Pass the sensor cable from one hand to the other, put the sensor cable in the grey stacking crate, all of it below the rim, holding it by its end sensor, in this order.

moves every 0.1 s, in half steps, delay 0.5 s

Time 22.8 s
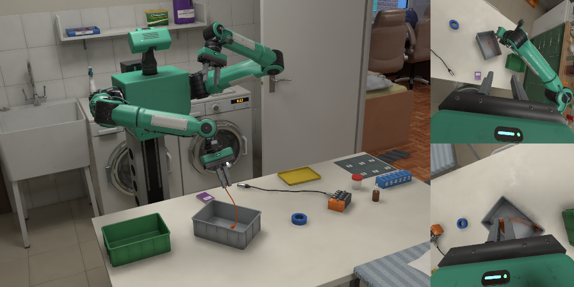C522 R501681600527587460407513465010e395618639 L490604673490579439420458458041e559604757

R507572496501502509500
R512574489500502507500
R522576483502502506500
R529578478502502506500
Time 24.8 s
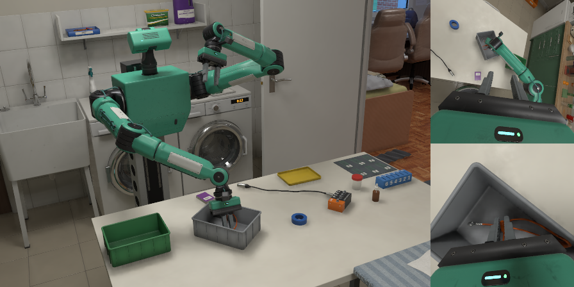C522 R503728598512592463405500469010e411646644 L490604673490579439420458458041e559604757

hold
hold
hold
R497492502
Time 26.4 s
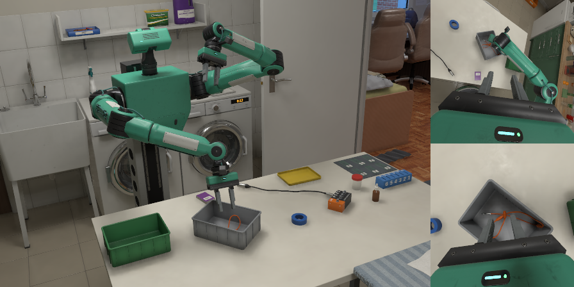C522 R501702602512592463405500469037e405630641 L490604673490579439420458458041e559604757

hold
hold
hold
hold
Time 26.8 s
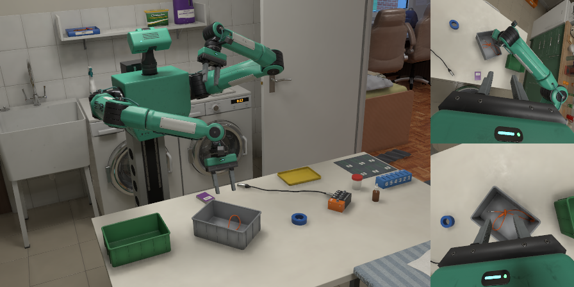C522 R501687604512592463405501469049e402620641 L490604673490579439419458458041e559604757

hold
hold
hold
hold
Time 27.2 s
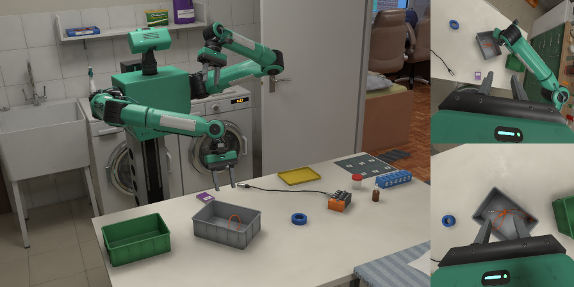C522 R501684604512592464405500470049e402619641 L490604673490579439420458458041e559604757

hold
hold
hold
hold
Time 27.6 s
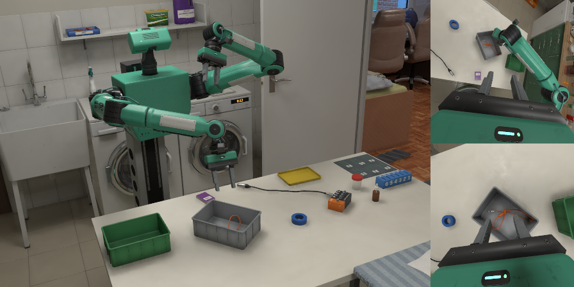C522 R501684604512592464405500470049e402619641 L490604673490579439419458458041e559604757

hold
hold
hold
hold
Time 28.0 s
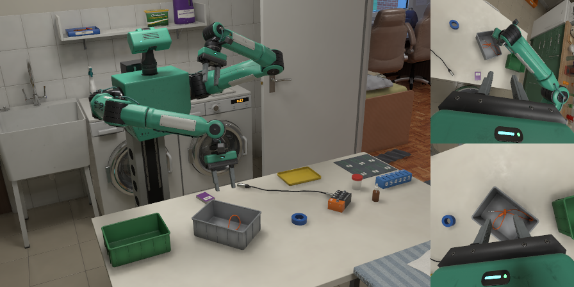C522 R501684604512592464405500470049e402619641 L490604673490579439419458458041e559604757

done
